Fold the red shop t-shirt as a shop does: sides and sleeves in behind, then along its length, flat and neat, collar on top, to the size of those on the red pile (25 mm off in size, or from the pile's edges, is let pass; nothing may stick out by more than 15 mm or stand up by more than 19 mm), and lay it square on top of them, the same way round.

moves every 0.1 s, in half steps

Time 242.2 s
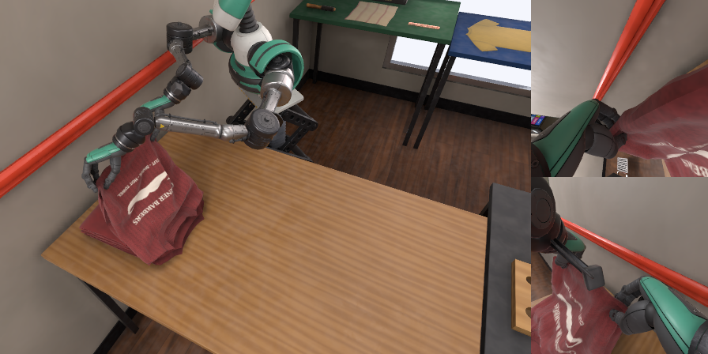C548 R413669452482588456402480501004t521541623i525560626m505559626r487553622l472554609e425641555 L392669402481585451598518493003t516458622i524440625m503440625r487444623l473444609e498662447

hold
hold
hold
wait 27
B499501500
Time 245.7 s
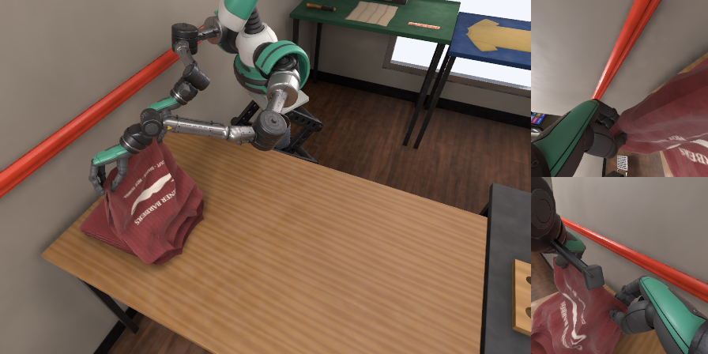C548 R421669449482588456402481501004t521541623i525560626m505559626r487553622l472554609e432641552 L400669399481585451598517493003t516458622i524440625m503440625r487444623l473444609e505662445

B476530500
B478528500
L495500503500502500500 B483521500
L493500504 B490512500
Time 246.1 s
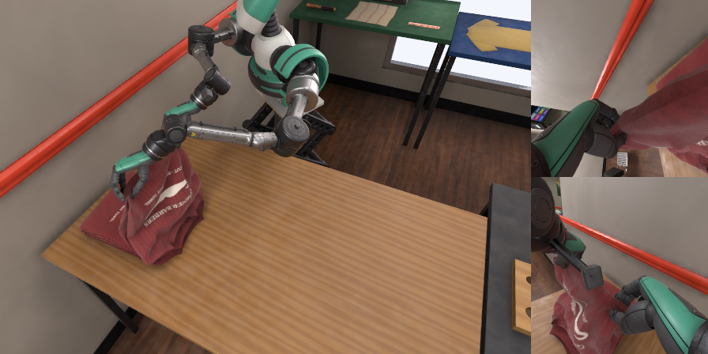C548 R435669443482588456402480501004t521541623i525560626m505559626r487553622l472554609e445641547 L414669393480585452598518493003t516458622i524440625m503440625r487444623l473444609e518662439

hold
hold
hold
hold
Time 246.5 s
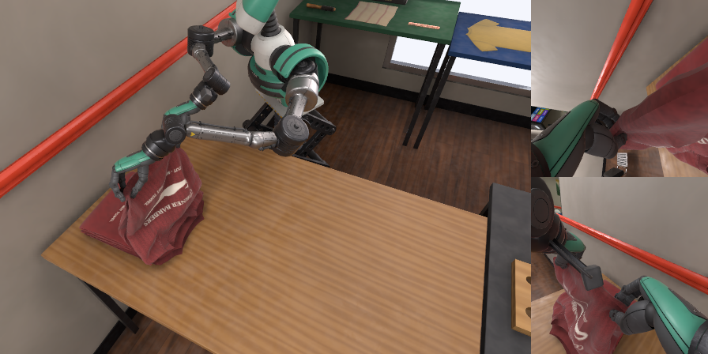C548 R434669443482588456402480501004t521541623i525560626m505559626r487553622l472554609e446641546 L413669394481585452598518492003t516458622i524440625m503440625r487444623l473444609e519662438

hold
hold
hold
hold
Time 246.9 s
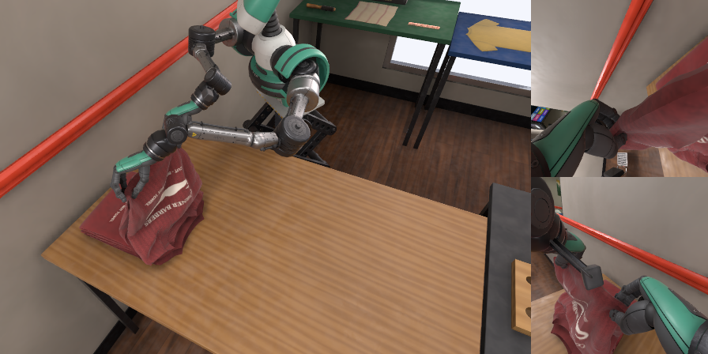C548 R435669443482588456402480501004t521541623i525560626m505559626r487553622l472554609e446641546 L414669393481585452598518493003t516458622i524440625m503440625r487444623l473444609e519662438

hold
R504492507 L504492507
R509486513 L509486513
R512480521 L512480521
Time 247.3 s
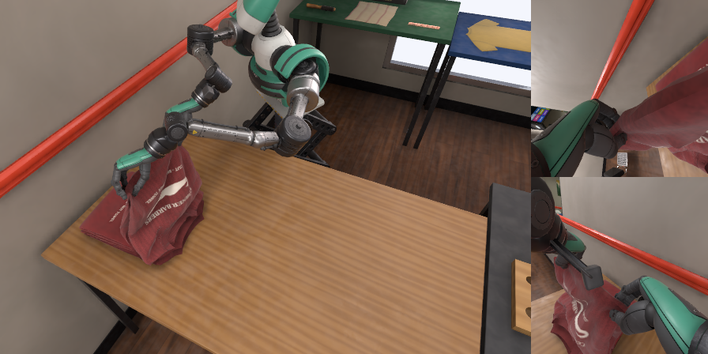C548 R435667445482588456402480501004t521541623i525560626m505559626r487553622l472554609e445640547 L414667395481585452598518492003t516458622i524440625m503440625r487444623l473444609e520662438

R511478524 L511478524
R512476526e487476516 L512474526
R510476527e490466521 L512474526
R513476527e490468521 L512474526
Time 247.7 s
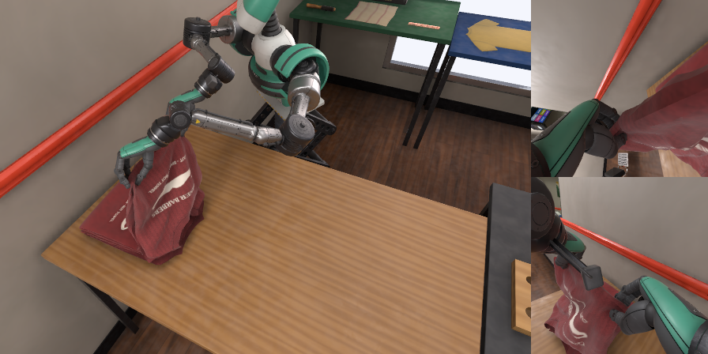C548 R438663450482588456402480501004t521541623i525560626m505559626r487553622l472554609e443636550 L417663400481585452598518492003t516458622i524440625m503440625r487444623l473444609e523661438

R512478526e489482517 L514478524
R512478521e495482511 L512478521
R508482516e499478510 L509484518
R507490510
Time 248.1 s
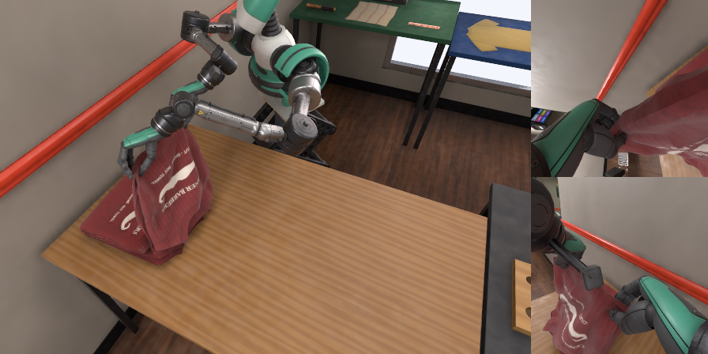C548 R440659454482588456402480501004t521541623i525560626m505559626r487553622l472554609e442631553 L419659405480585452598518492003t516458622i524440625m503440625r487444623l473444609e525660437

L502498503
hold
hold
hold
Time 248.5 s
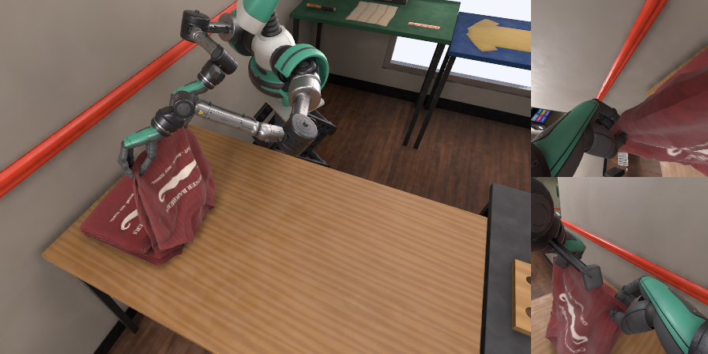C548 R440659454482588456402480501004t521541623i525560626m505559626r487553622l472554609e441631554 L419659404481585452598518492003t516458622i524440625m503440625r487444623l473444609e525660437

R501488502e495512496 L502488503e495500503
R504472502e496522493 L502470503e491494508
R502456503498500501500e502516492 L502454503498500501500e489480512
R502448503e507508493 L502446503e487470513
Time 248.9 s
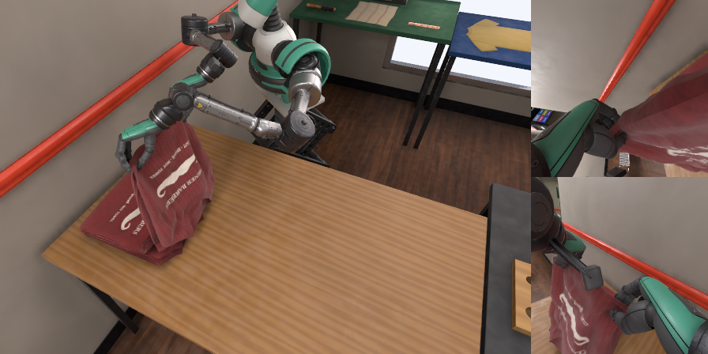C548 R440652454482588456402480501004t521541623i525560626m505559626r487553622l472554609e441633552 L419652405480585451598518492003t516458622i524440625m503440625r487444623l473444609e523658439

R504446502e512502492 L502444503e486466514
R501452502e514498493 L501452502e487468513
R498458501e514492496 L499458498e492466513
R500462500e515490497 L499462498e493466512
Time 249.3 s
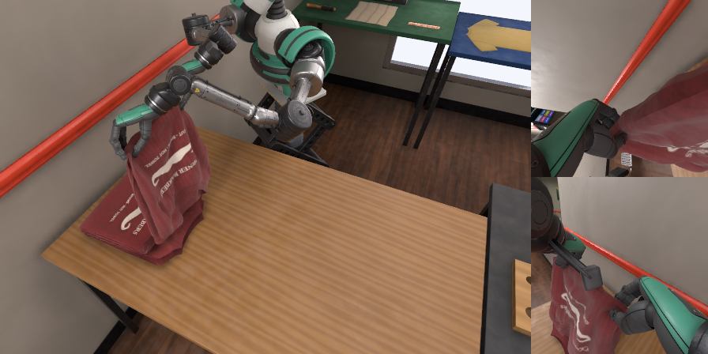C548 R440642455482588456402480500004t521541623i525560626m505559626r487553622l472554609e444633551 L419642405480585451598518492003t516458622i524440625m503440625r487444623l473444609e520651441

R500462500e517488496 L500462500e493466512
R500462500e520492494 L499462503e492468513
R500466500500500500500e522498493 L498464501500500500500e492468513
R500476500e522506493 L497476499e493474512
